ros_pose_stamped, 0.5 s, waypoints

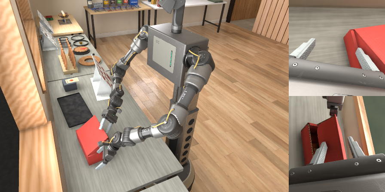R 546 -16 163, 69 55 -47, 57 -2 82, 56. L 650 126 93, 58 -29 -76, -43 -90 2, 109. Base. Camera 885 946 1125, -45 -68 -57, -84 54 3
right_pose: {position: {x: 0.5457, y: -0.0161, z: 0.1626}, orientation: {x: 0.512, y: 0.687, z: 0.497, w: 0.132}}
right_gripper: {position: 0.0563}
left_pose: {position: {x: 0.6500, y: 0.1262, z: 0.0932}, orientation: {x: 0.916, y: -0.204, z: 0.335, w: 0.085}}
left_gripper: {position: 0.1093}
base: {forward: 0.0000, left: 0.0000, turn_left: 0.000}

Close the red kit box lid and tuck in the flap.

right_pose: {position: {x: 0.5429, y: -0.0168, z: 0.1303}, orientation: {x: 0.515, y: 0.685, z: 0.497, w: 0.134}}
right_gripper: {position: 0.0523}
left_pose: {position: {x: 0.6498, y: 0.1265, z: 0.0874}, orientation: {x: 0.917, y: -0.209, z: 0.333, w: 0.075}}
left_gripper: {position: 0.1096}
base: {forward: 0.0001, left: 0.0000, turn_left: 0.000}
